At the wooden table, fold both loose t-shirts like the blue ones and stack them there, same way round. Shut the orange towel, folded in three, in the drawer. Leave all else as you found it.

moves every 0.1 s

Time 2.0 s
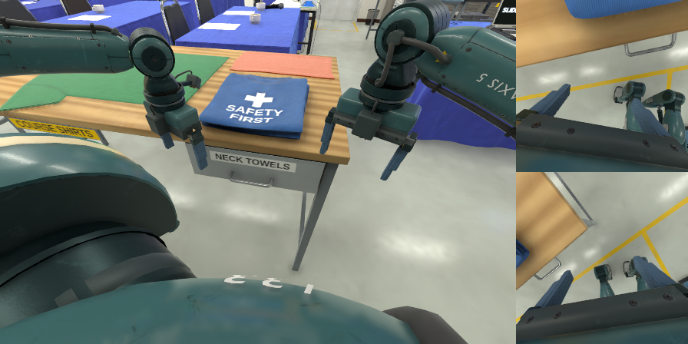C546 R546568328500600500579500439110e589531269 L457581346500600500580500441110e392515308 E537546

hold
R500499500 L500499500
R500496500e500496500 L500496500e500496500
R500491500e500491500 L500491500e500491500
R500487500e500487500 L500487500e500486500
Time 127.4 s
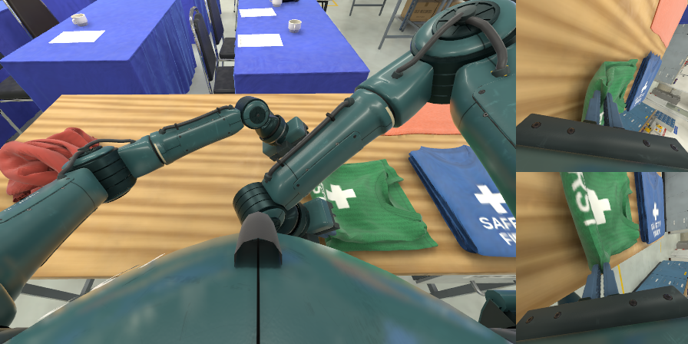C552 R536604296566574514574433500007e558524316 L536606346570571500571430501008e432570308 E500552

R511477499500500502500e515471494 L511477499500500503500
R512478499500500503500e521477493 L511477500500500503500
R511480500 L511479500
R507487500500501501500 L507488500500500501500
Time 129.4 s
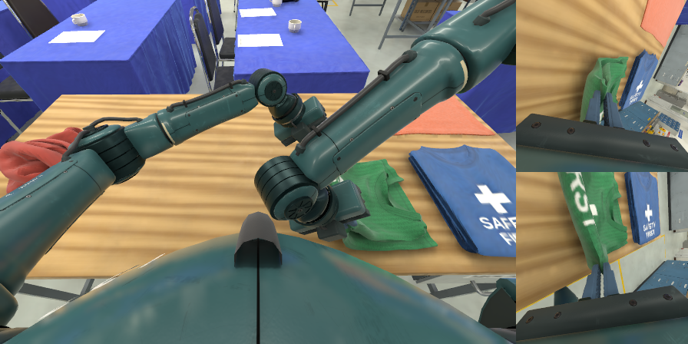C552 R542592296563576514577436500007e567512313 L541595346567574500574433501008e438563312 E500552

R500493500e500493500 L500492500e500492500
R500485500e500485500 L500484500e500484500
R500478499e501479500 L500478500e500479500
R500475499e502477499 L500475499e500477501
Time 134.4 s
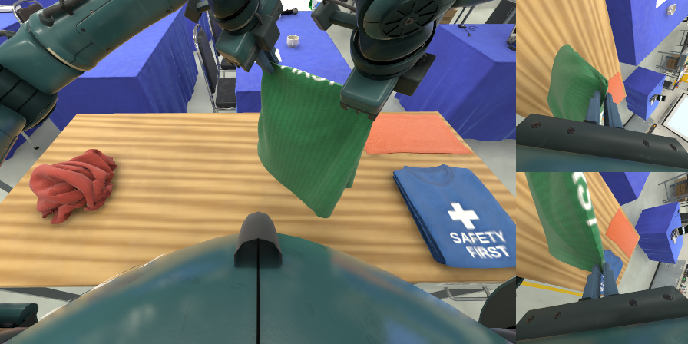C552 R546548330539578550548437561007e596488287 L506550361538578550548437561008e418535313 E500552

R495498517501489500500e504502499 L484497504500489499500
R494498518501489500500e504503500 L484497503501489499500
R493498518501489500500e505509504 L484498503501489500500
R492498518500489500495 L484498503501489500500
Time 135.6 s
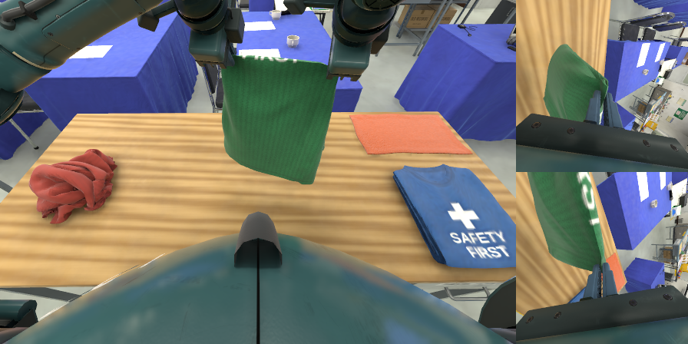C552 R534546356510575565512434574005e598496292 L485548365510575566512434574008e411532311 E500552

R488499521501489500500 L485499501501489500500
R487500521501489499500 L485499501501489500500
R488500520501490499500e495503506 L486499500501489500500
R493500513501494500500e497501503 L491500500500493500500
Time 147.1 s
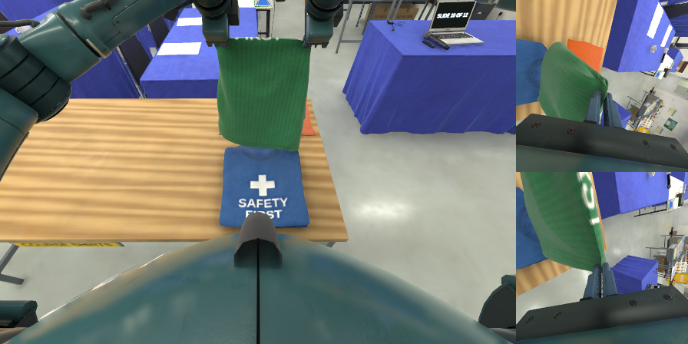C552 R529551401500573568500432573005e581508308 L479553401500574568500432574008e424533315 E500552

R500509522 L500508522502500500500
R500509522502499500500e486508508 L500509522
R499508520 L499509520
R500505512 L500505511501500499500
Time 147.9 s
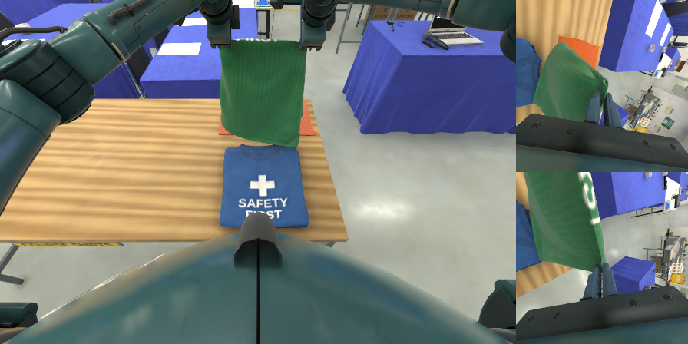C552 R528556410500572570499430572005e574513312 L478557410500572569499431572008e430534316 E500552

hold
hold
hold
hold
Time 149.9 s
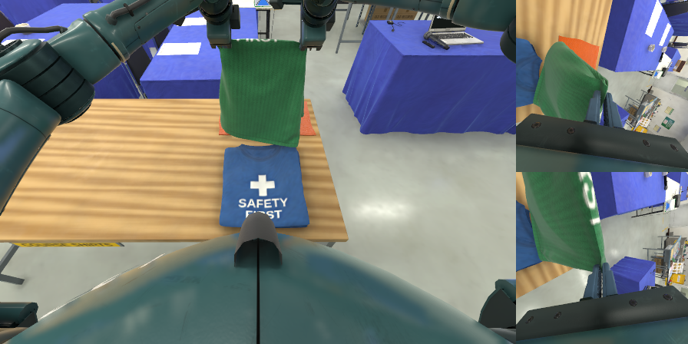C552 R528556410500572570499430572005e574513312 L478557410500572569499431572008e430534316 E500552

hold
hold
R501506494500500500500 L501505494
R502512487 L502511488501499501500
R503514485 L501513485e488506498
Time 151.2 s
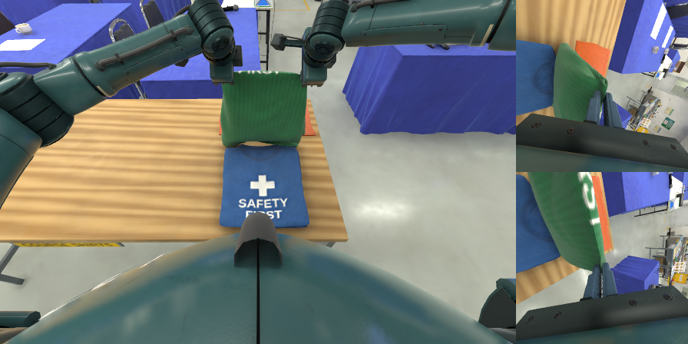C552 R529570393500572570500430572005e586514308 L480571393499571570499430571008e418543313 E500552

R500513485 L500513485
R500513484501500500500 L500514485501500500500
R500513484 L499514485
R500514485501500500500e504500498 L500514485
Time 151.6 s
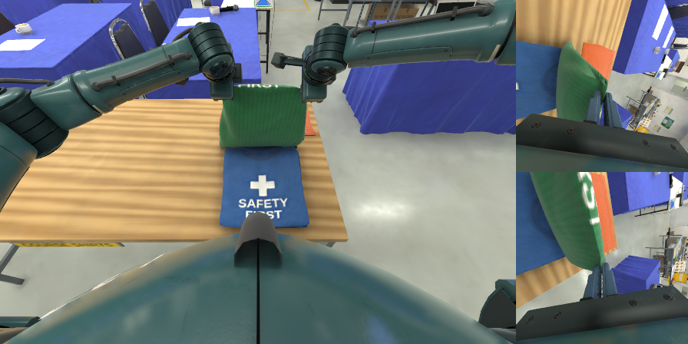C552 R529576387499571570500430571005e589515307 L480578386500571571499429571008e414547311 E500552

R500514485e504503499 L500514486501500501500
R499513485501500500500e505505499 L500515485
R500514486e504505499 L500514486501500500500e496518494
R500514486501500500500 L499514486e496525492
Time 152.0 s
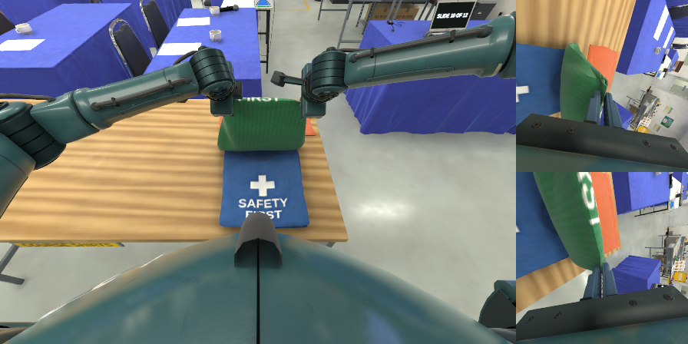C552 R529582380499570571500429570005e591517307 L480584380500570572500428570008e412552309 E500552

R500513487 L499514487501499500500e497523492
R500507492 L500508492e499514495
R500503497
hold
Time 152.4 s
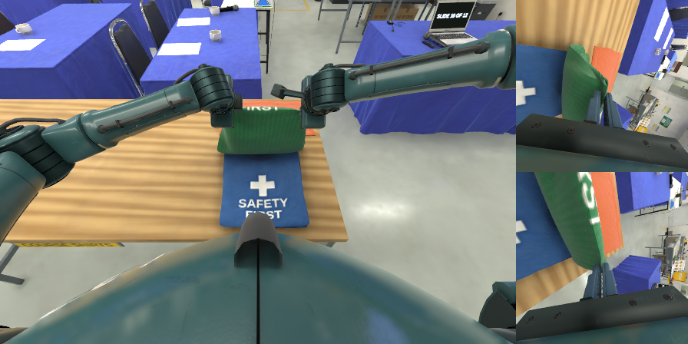C552 R529586377499570571500429570005e592519307 L480588376499569572499428569008e411559307 E500552

R500500500
hold
hold
hold
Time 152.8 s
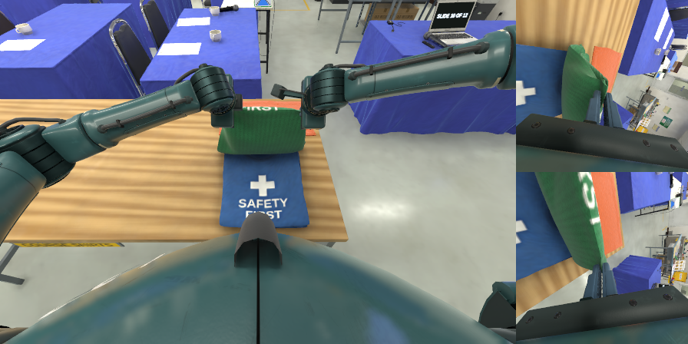C552 R529586377499570571500429570005e592519307 L480588376499569572499428569008e411559307 E500552

hold
R500507493501500499500 L500508493e498511495
R500514486502499499500 L500515486501500500500e497522490
R500517482502499500500 L499518483e497526488
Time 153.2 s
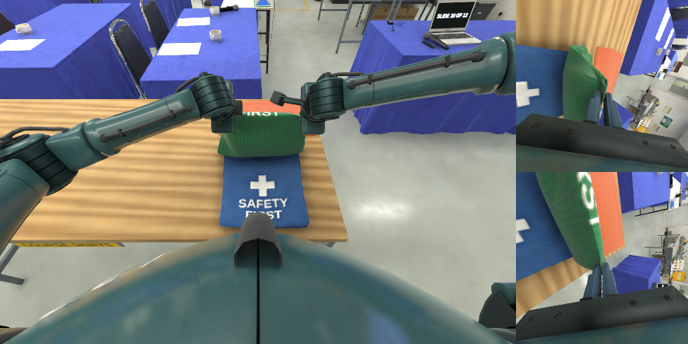C552 R529588374500570572500428570005e593520307 L480590374499569572500428569008e411564305 E500552

R500516483502500500500 L499517483501500500500e498525487
R501517483 L500517483501500500500e499525486
R500516483501500500500 L499518483502500500500e500524485
R501517483501500500500 L500518484e500524484
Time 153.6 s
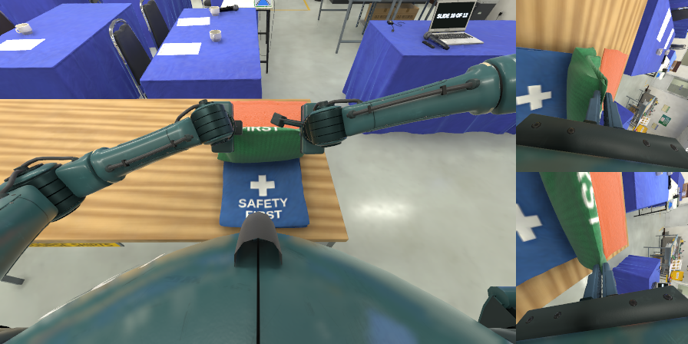C552 R529597366500568574500426568005e594524307 L480598366500568574500426568008e410574299 E500552

R500517484 L500517484e501524483
R500517483501499499500 L500517484501500500500e501523482
R500516483502499499500 L499518483e501523481
R500517483502500500500 L500517483501500501500e501522480
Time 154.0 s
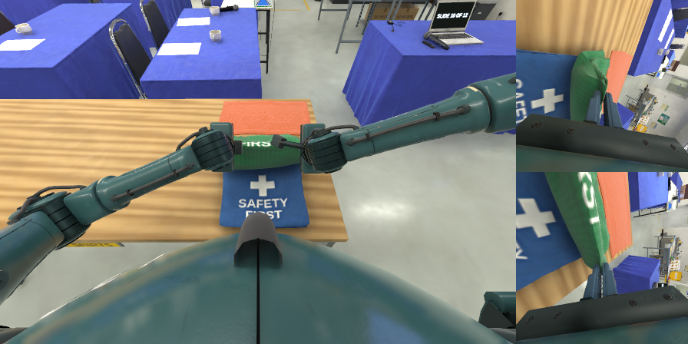C552 R530604359499566575499425566005e594529307 L479606358500567574500426567008e411585291 E500552

R500517484 L500517484501500501500e502521478
R500516484501500500500 L500517484502500500500e502521477
R500517483502500499500e502521499 L500519484e502520476
R500517483e505527497 L500518484502500500500e502519475
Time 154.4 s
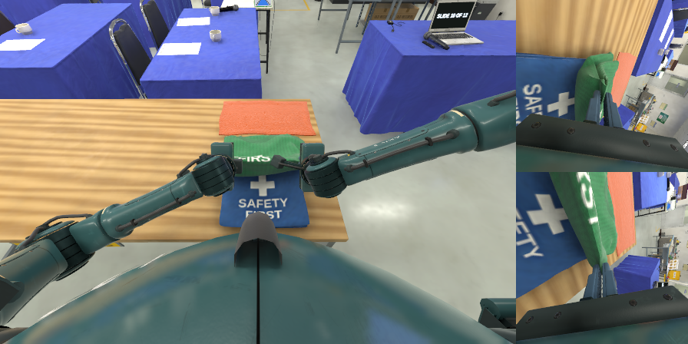C552 R530612351500565576499424565005e594537308 L479614351500565576500424565008e412594281 E500552

R501517484502500500500 L500517484e503518474
R500517484 L499517484502499500500e503517473
R499517483502499500500 L499518484e503515472
R500517483502500500500e500522496 L500518483502500500500e503514472
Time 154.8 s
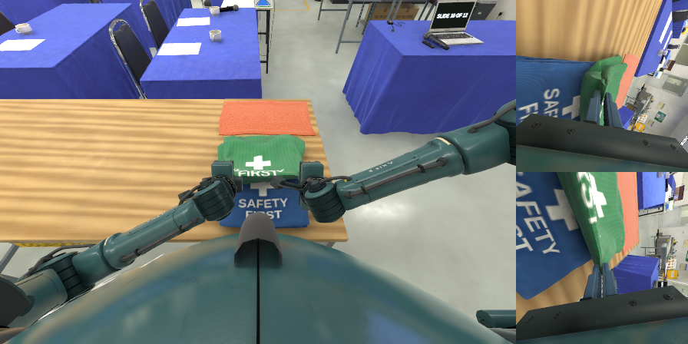C552 R530619344499563578499422563005e594546307 L479621344500563577500423563008e413601269 E500552

R501518484502500500500e503527493 L500517484e503513472
R501518484e501524493 L500518484502500500500e501509475
R500517484502500500500e498520495 L500518484e501507476
R500517484e499522493 L499518484501500500500e503508473
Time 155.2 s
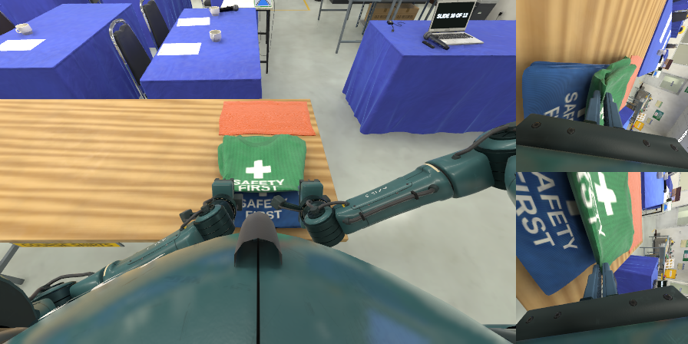C552 R530627337499561579499421561005e595556304 L479629337500561579500421561008e414605258 E500552

R500517484501500500500e502524490 L500516485501500500500e505508472
R500510490e502516493 L500510490e503505482
hold
R500500500
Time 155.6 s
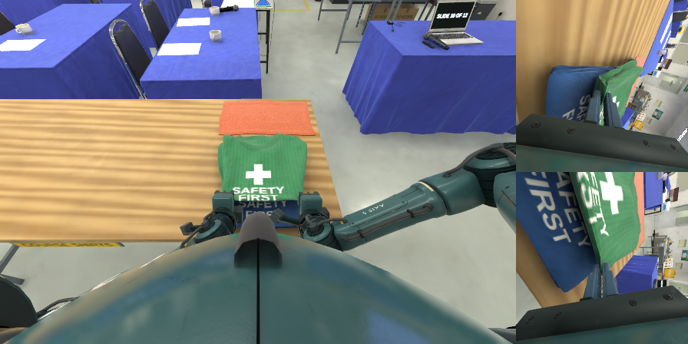C552 R530632333499560580500420560005e595563302 L479633332500561580500420561008e415608250 E500552

hold
L500500500
hold
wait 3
R500503496501500500500 L500503496501500500500
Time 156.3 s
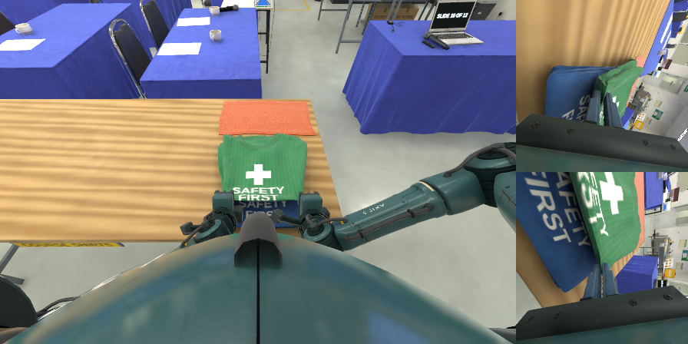C552 R530632333499560580500420560005e595563301 L479633332500561579500421561008e415607250 E500552

R500506492502500500500 L501506493502499500500e503503486
R500507490 L501508491502499500500e505504481
R500506490502500500500e501512493 L501507491502500500500e504503482
R500507490e503515490 L500507491502500500500e503502483
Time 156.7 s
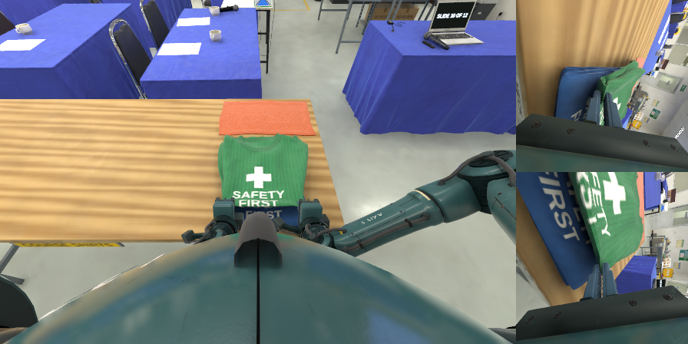C552 R530634330499559581500419559005e595567300 L480636329499559581500419559008e417609244 E500552

R501507490502500500500e502514491 L500507491502499500500e503502484
R500507491502500500500e499511494 L500507491502499500500e501501487
R500507491502500499500e498510495 L500508491502500500500
R500507490502500499500e499511494 L499508491502500500500
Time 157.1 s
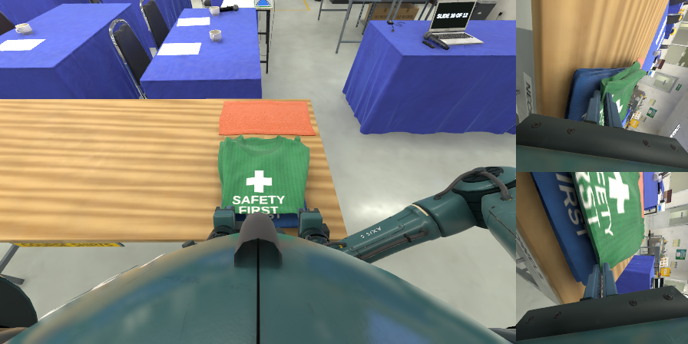C552 R530637326500556583500417556005e595572297 L480639325499556583499417556008e417609238 E500552

R500507491502500500500e500511493 L500507491502500500500
R500504494e501507495 L500506493
hold
hold
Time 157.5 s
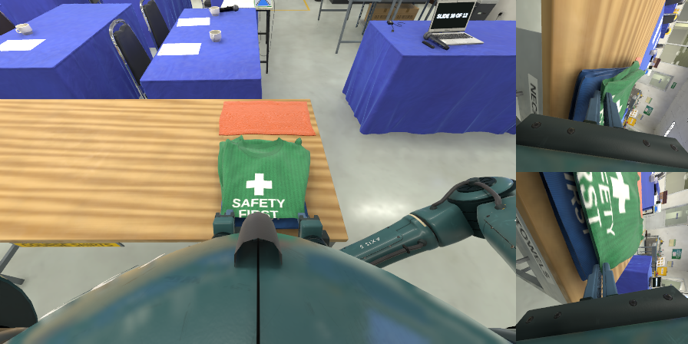C552 R530639323500554584500416554005e595575295 L480641323499553585499415553008e417609236 E500552

hold
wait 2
R500500497498499500500 L499503494497500500500
R500499494496499500500 L499502490495500500500e495498502
R500498492496500499500 L499500489494500501500e494498504
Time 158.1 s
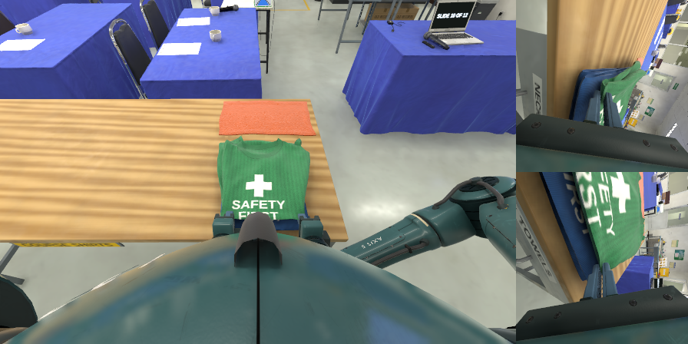C552 R530639322499556583500417556005e595575294 L480641321500555583499417555008e416609236 E500552

R500498493496500499500 L499500491494501501500e497499501
R500499496497500500500 L500500495e499500499
L500500498
hold
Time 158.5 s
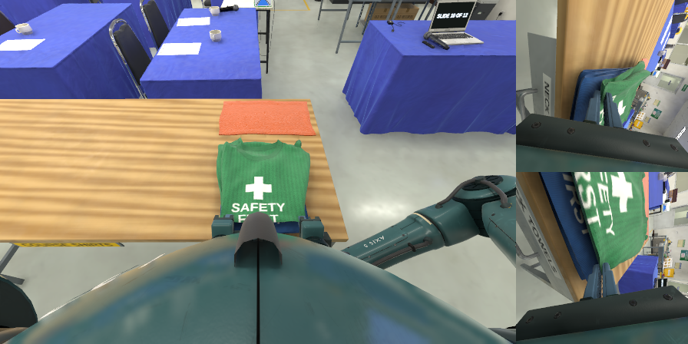C552 R530638320499559581499419559005e596574294 L479640319500559581500419559008e415608236 E500552

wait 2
R500499500500500500510 L500499500499499500496
R500498500 L500498500499499500506
R500498500 L500497500500500500500
R500497501500500500508 L500496501501500500510
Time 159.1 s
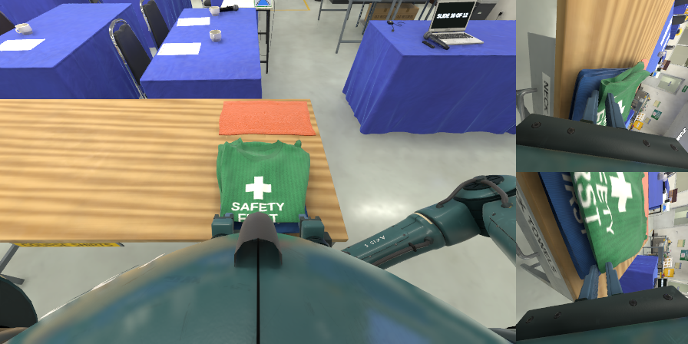C552 R530638320499559581499419559015e596574294 L479639319499560580500420560014e415608236 E500552

R499497501 L500496501
R499498500 L500497501
hold
hold
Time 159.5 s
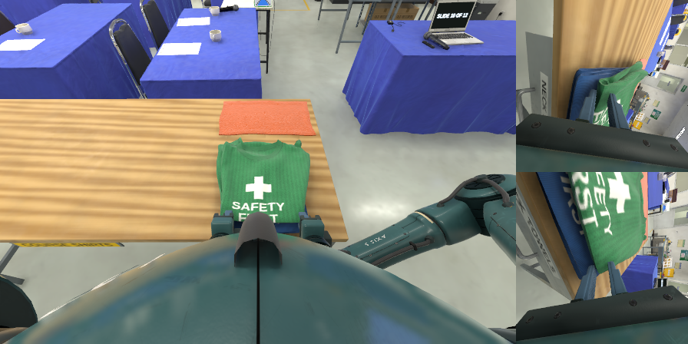C552 R530637320499559581499419559023e596574295 L479638320499559581500419559022e416608236 E500552

hold
R500500500 Le497499505
Le493497512
L500500500e490496517
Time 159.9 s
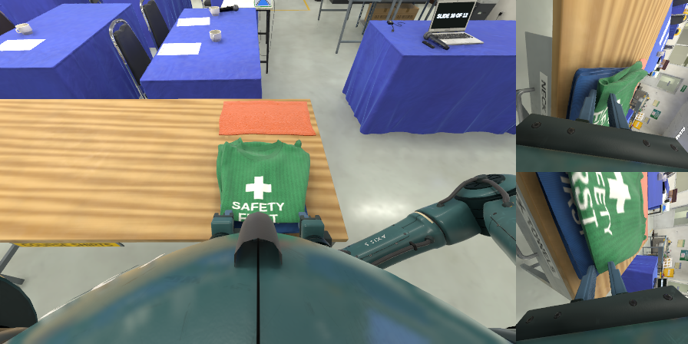C552 R530637320499559581499419559023e596574295 L480638320499559581500419559022e414608239 E500552

R500498495499501500503 L500498495499500500503e491496513
R500492481497501500500 L500493482496500499500e492496502
R501488474494501500500 L499488476494501500500e492496497
R502487481492501500500 L499487483492504501500e495498496
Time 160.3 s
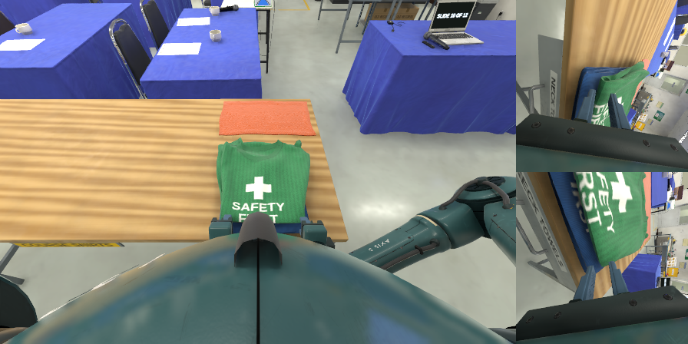C552 R530634313500563578500422563026e597574294 L479635313500563578500422563025e410606241 E500552

R503486493490502501503 L498486494490507502504e498500499
R505486500489504501500 L496486499489509503500
R507487501488504501500 L494485501488510503500
R509487501488504501500 L492485502488511503500
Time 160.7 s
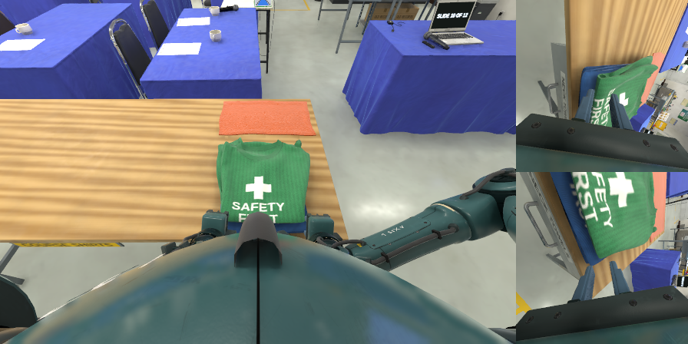C552 R531629311502573568504432573029e601568294 L478630312505573568509432573029e408605244 E500552

R511486503488504501503 L490485503488511503503
R513486504488504501500 L487485504489510503500
R515486506488504501500 L486485506489510503500
R517487508488503501500 L484485508488511504500
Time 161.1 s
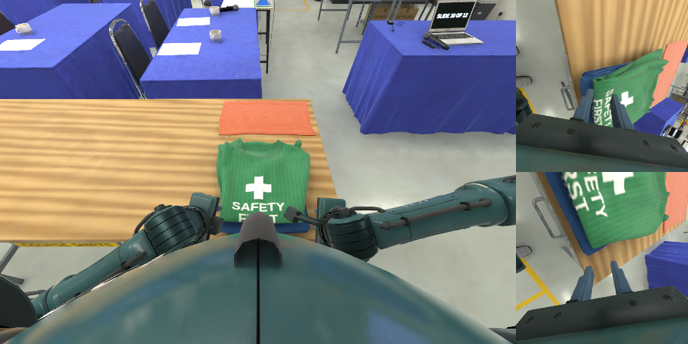C552 R537623313504585553509447584032e609559292 L473623313511584553524446581032e403601253 E500552

R519486510488503501503e519474490 L482484510488511503503
R521486512488504501500e518474489 L479485513488510503500
R523486514488504501500e517476487 L477485516488510503500
R525486518488504501500 L476484519488511503500
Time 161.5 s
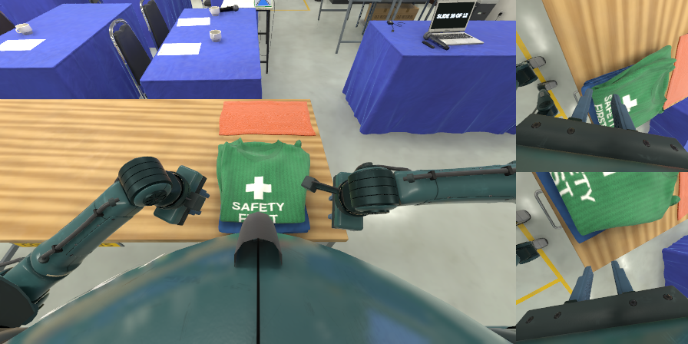C552 R547615318505594535515465592035e617549287 L463616320514594532542465584035e398595264 E500552

R522488517490503501500 L480486517490509503500
R511494509494502501500 L489492509
R503498502 L497498502498501500500
hold
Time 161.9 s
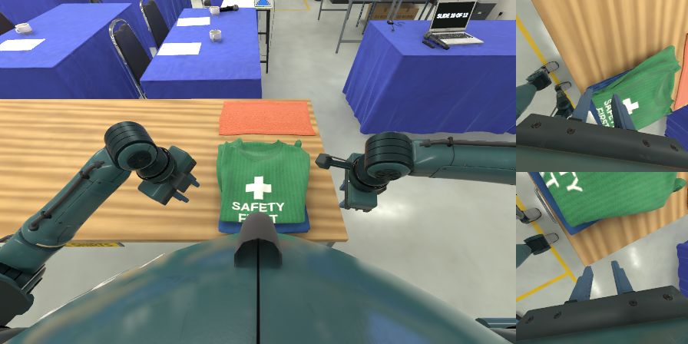C552 R552612323505597525518474595035e620544284 L457612324514597522549474583035e396591270 E500552

hold
R500501500 B503500500
B513500500
B529500500
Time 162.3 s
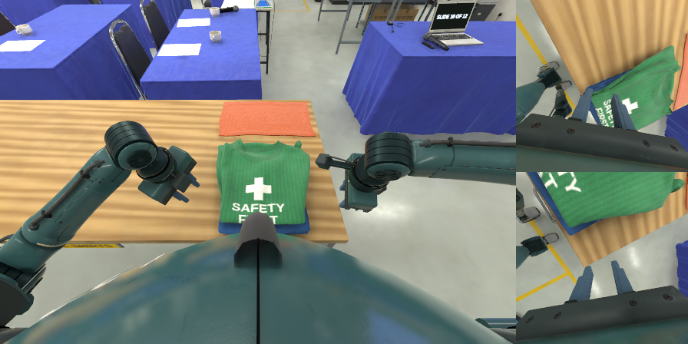C552 R552612323505596526519474595035e620545285 L457612325514596522549474583035e397591271 E500552

B543500500
B550500500
B548500500
B538500500
